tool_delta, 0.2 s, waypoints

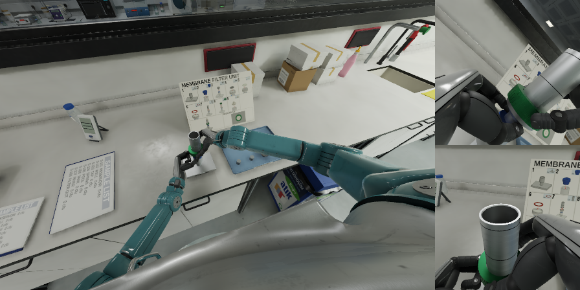R -90 502 383, -62 77 -16, -24 0 97, 62, tips 15 6 125, 22 83 125, 4 83 125. L -98 541 376, 76 2 65, 65 1 -76, 10, tips 15 -29 124, 15 -63 126, 6 -45 65. Base. Camera 653, 0 78 62, 100 0 0

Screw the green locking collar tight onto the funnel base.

R498499502474500532486t500513500i499492499m500495499 L500500499500500500490t500494498i501507498m501500499 B500500500
